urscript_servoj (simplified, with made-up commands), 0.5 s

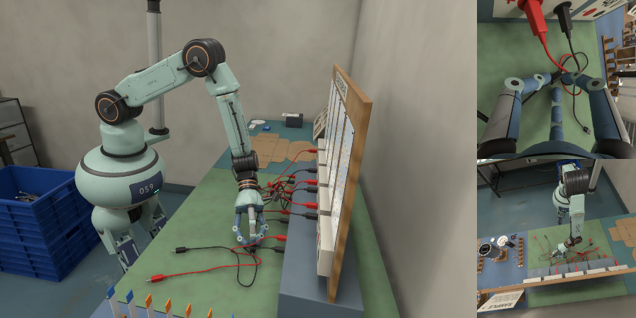R joints -17 52 107 81 -48 41, 537 -12 24, 47 -60 -65, -48 -79 38, 21, tips 0 -19 146, 16 9 146, -16 10 146. Torso joints 283. Base. Camera 860 -543 556, -52 75 -40, 82 57 -1
servoj([-0.2914, 0.8989, 1.8662, 1.4086, -0.8338, 0.7103])
rq_move(216)
set_thumb([0.000, -0.019, 0.146])
set_index([0.016, 0.009, 0.146])
set_middle([-0.016, 0.010, 0.146])
set_torso([0.283])
set_base([0.000, 0.000, 0.0000])

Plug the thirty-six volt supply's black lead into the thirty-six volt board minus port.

servoj([-0.2860, 0.9133, 1.8568, 1.3989, -0.8331, 0.7179])
rq_move(231)
set_thumb([0.000, -0.020, 0.146])
set_index([0.010, 0.006, 0.146])
set_middle([-0.011, 0.006, 0.146])
set_base([0.000, 0.000, -0.0001])
